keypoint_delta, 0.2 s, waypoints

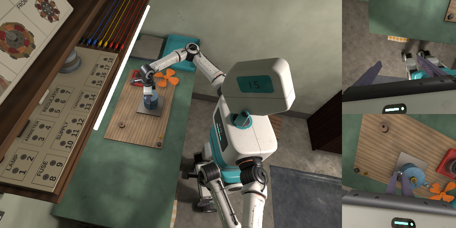R -76 1102 806, 0 100 0, -7 0 100, 15. L 190 1023 240, 0 100 0, -9 0 100, 128. Base. Camera 2103, 5 84 54, 100 -6 0

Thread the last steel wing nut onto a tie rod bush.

R500504500499500515501500485 L500500500 B500500500
